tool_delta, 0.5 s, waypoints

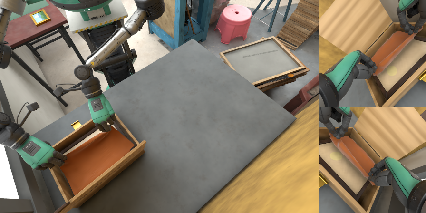R -396 628 147, 9 99 -6, 83 -11 -54, 0, tips 15 43 124, 22 55 125, 5 51 125, -10 43 56, -22 41 51. L -247 625 265, 4 99 -12, -39 12 91, 0, tips 16 -50 121, 22 -54 126, 5 -49 124, -10 -43 56, -22 -42 51. Base. Camera 1537, -5 87 49, 100 6 0

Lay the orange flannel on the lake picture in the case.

R508473515503500500500t505537478i497480491m499483489r500500500l500500500 L507528515497501500500t504471482i497519491m499515490r500500500l500500500 B500500500
